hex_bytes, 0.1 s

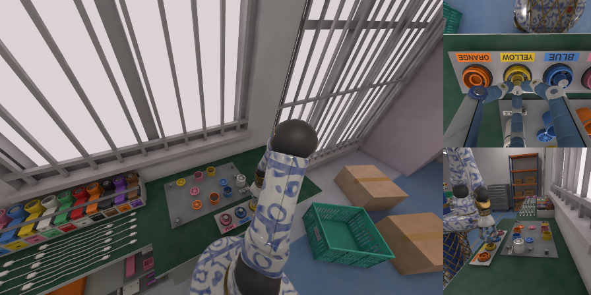R 187 731 436, 0 100 0, -99 0 10, 15, tips 0 -15 146, 14 8 146, -13 7 146. Base. Camera 1549, 0 63 77, 100 0 0

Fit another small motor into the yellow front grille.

802800831800800800FFB800800800800800800800800800800800800
